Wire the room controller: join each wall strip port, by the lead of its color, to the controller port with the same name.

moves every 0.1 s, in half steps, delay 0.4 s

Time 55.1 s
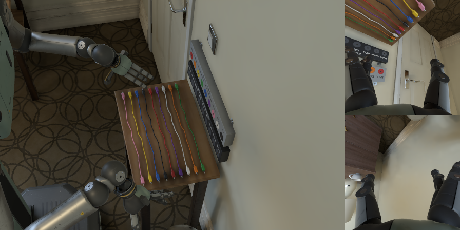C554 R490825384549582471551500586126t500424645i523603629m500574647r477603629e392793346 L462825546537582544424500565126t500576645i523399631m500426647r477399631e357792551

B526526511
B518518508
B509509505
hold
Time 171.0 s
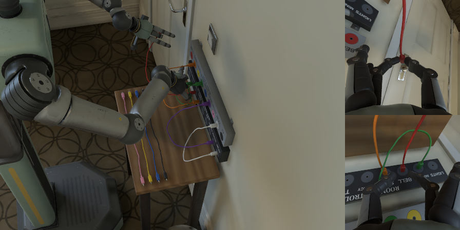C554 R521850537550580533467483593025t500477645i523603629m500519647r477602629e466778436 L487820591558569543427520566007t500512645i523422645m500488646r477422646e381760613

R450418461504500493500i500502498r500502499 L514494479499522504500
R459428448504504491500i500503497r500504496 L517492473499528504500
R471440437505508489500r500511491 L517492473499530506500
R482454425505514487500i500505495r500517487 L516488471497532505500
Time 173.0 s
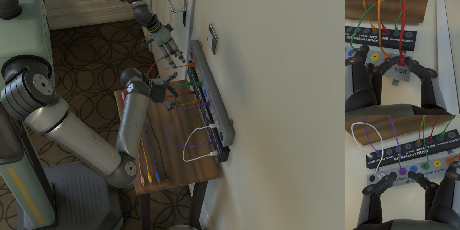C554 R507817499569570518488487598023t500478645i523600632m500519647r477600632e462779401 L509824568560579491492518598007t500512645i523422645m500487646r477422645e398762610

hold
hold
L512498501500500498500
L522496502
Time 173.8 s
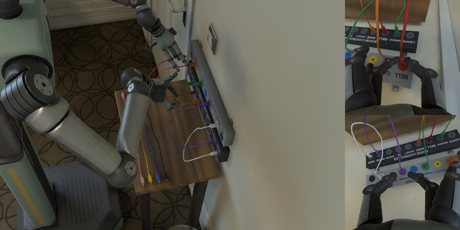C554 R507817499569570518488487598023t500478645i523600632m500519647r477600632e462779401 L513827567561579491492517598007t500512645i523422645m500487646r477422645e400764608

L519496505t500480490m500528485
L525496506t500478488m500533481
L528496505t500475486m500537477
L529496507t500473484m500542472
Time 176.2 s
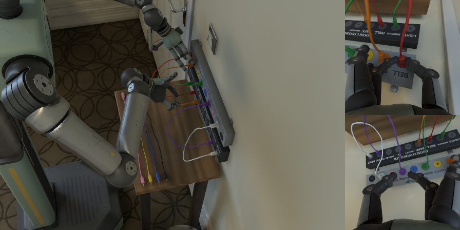C554 R507817499569570518488487598023t500478645i523600632m500519647r477600632e462779401 L519827569561579492491517598011t500513643i523422645m500485647r477422645e404764605

R497498495 L498496500t500504501i500488492m500499500r500487492
R488500482500506500500 L488484499t500502501i500491493r500490493
R475504467500510502500 L477468500500500498500i500495496r500492494
R460506446501516504500 L465456501501500494500i500495496r500493495
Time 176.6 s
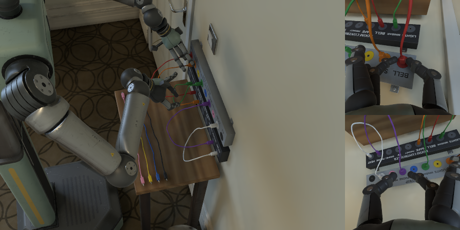C554 R507817499569570518488487598023t500478645i523600632m500519647r477600632e462779401 L518827568561579492491517598019t500518643i523413641m500481646r477413640e404764605

R448508427501522504500 L454448503503498495500
R441510415500524506500 L439454495503492495500i500496496
R440512411500526506500 L430468484506484493500i500496496
R441514409500526508500 L426490475508476494500
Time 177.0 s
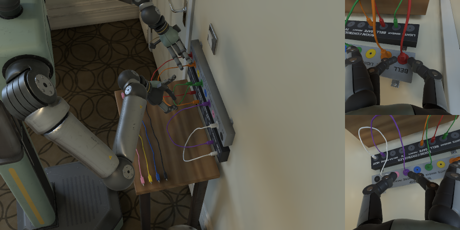C554 R504818494569571514493487599023t500478645i523600632m500519647r477600632e460781400 L516822569562578493491516598022t500521645i523404635m500481646r477401632e402763607

R441512409499526510500e438504445 L425508469506470493500i500497498
R440516411499528510500e438500445 L424514466505468495500
R442522413501528511500 L420514465505466497500i500496496
R454542429501530513500 L422514466505466497500
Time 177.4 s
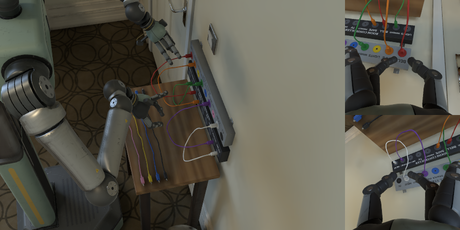C554 R491821476567574502512486598023t500478645i523600632m500519647r477600632e448785388 L502814568566575501483513598022t500521645i523402633m500481646r477398629e392759612

R466566446499532512500 L422516466504466499500i500498498
R484588475499530510500 L422514468502466500500
R500602498498530510500 L423514468499468504500
R507608512496530507500 L420516467497468505500
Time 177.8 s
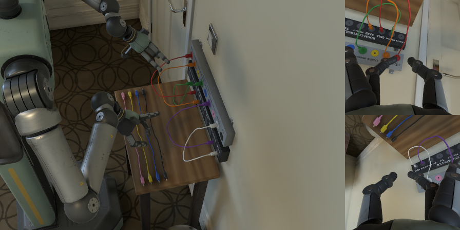C554 R478825456559580490533487594023t500478645i523600632m500519647r477600632e436784375 L485817561566572520460511591022t500521645i523399630m500481646r477398629e386763611

R510604517495530505500 L418520467494468507500
R521598516493530504500 L425526469492468508500
R529588516491532504500 L439540472489470510500
R542576515491532502500 L457564475489472510500
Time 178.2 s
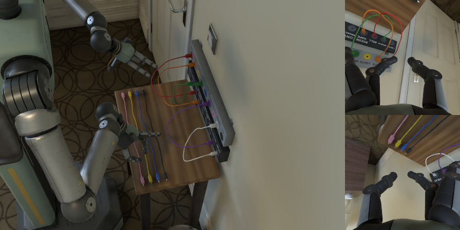C554 R476846452549584476555492583023t500478645i523600632m500519647r477600632e433786377 L468821554558573536439510578022t500521645i523397629m500481646r477398629e384769607

R552564513494532500500 L476588480489472510500
R564546506498522500500 L495600486492472508500
R564528500500512500500 L511602490496474507500
R550512496500506500500 L520600493502474509500
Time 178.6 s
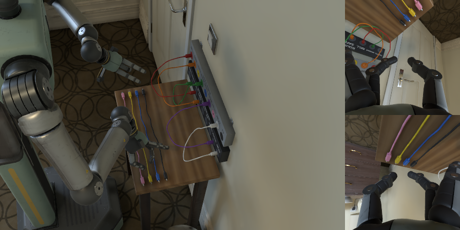C554 R481867455539583460573498568023t500478645i523600632m500519647r477600632e436793393 L453829548544579542422511561022t500521645i523397629m500481646r477398629e380778600

R530504497 L522598493504472507500
R513500497 L527584499505470505500
L534568504505468505500
L543556509505468503500
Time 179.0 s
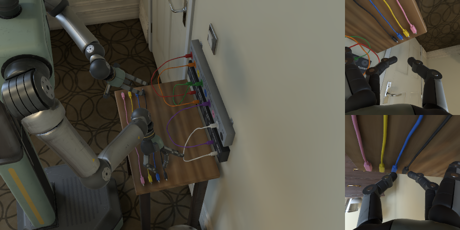C554 R494876456532582452583500556023t500478645i523600632m500519647r477600632e440795407 L453851546529584547410507543022t500521645i523397629m500481646r477398629e383786592

L550552513504472501500
R498498500500502500500 L557534521502484500500
L555514526
R498498500 L541504527
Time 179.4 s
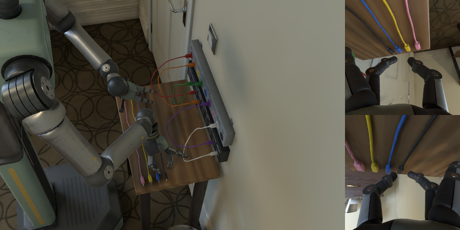C554 R497876456532582453583500556023t500478645i523600632m500519647r477600632e442795409 L459869546512583555402501520022t500521645i523397629m500481646r477398629e391794578

L522502520
L508500510
hold
hold
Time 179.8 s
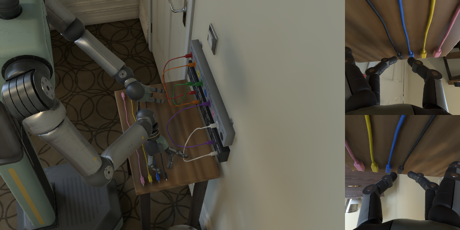C554 R497876456531582452583500555023t500478645i523600632m500519647r477600632e442795409 L471876551505582557400500510022t500521645i523397629m500481646r477398630e400795569

hold
hold
R505506495 L501504511
R511512488 L503510519
R509514488 L502512517
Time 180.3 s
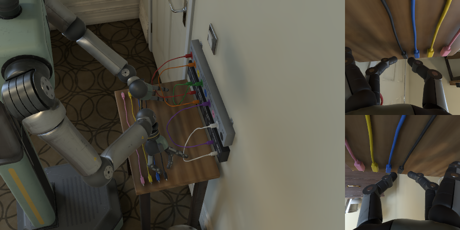C554 R497876455531582452583500555023t500478645i523600632m500519647r477600632e442795409 L473876553506582557401500510022t500521645i523397629m500481646r477398630e402795569

R504512493 L499512510
R501510494 L500512506
R503510497 L501510504
hold
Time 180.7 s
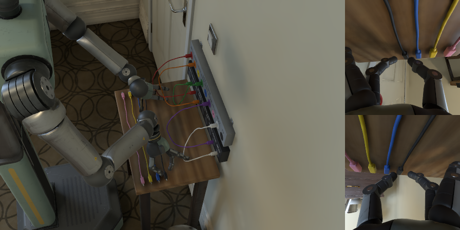C554 R499878454531582452583500555023t500478645i523600632m500519647r477600632e443795409 L474878555506582557401500510022t500521645i523397629m500481646r477398630e402795569

R498502500500498500500 L500500500
Rt500502500m500498500 Lt500499500m500501500
Rt500505500m500495500 Lt500495500m500504500
hold
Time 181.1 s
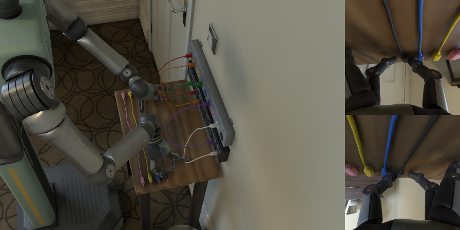C554 R500881453531582452583500555023t500479645i523600632m500519647r477600632e443794409 L474880556506582557401500510022t500521645i523397629m500481646r477398630e403794569

Rt500505500m500495500 Lt500495500m500504500
Rt500505500m500495500 Lt500495500m500504500
Rt500505500m500495500 Lt500495500m500504500
Rt500505500m500495500 Lt500498500m500504500
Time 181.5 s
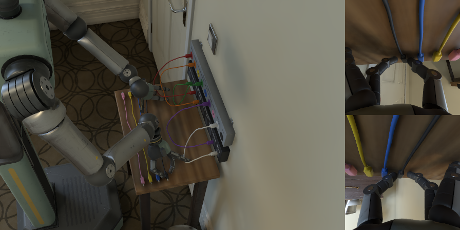C554 R500881453532582452583500556019t500480645i523600632m500517647r477600632e444794409 L475880556506582557401500510018t500519645i523397629m500483646r477398630e403794569

Rt500508497i500502498m500489495r500502498 Lt500488495i500503502m500518492r500502501
Rt500521490i500499500m500470483r500499500 Lt500475487i500506505m500536479r500504504
Rt500532481i500497502m500456468r500497503 L498500500t500466479i500506505m500546465r500506505
Rt500534479i500495504m500455464r500495504 Li500506505r500506505
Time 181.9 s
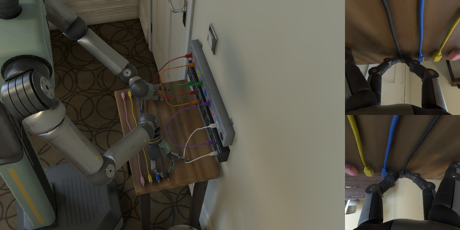C554 R500881453532582452583500556011t500483645i523600632m500512647r477600632e443794409 L475880556506582557401500510011t500514645i523397629m500486647r477398630e403794569

R498500500i500495503r500495504 Li500506505r500506505
Ri500495503m500455465r500494504 Lt500469480i500507505r500507505
Ri500495503 Li500507504r500507505
Rr500496503 Li500507504
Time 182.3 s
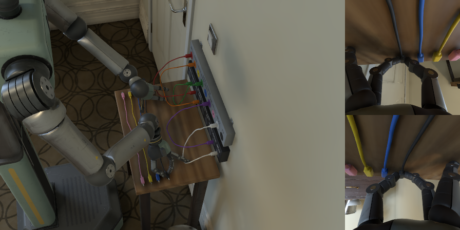C554 R500881453532582452583500556006t500486644i523595635m500510646r477596635e443794409 L475880556506582557401500510006t500512644i523403633m500488646r477402633e403794569

Rr500494503 Li500507504r500505503
R497500497 L498496500
R495484497i500498501r500497502 L496480499i500507504r500504502
R493464496r500494503 L494462499i500507504r500504502
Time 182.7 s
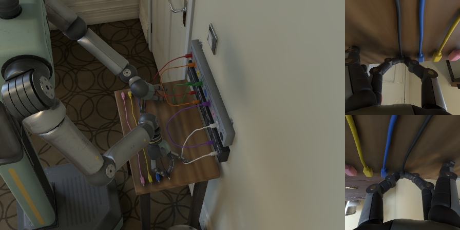C554 R500880454532582453583499556006t500486644i523591638m500510646r477591639e444794409 L475880556506582557401501510006t500512644i523408637m500488646r477410639e403794569

R490440498500494500500t500531482m500457468 L493442494500506500500i500506503r500504502
R490422499500486498500t500526486i500502499m500463476 L490426491500514500500i500505503r500504502
R485410500505478497500t500520491i500502499m500471484r500494503 L486412490497522497500i500505503
R483404502507472496500t500521490i500503498m500470482 L486406490495528495500
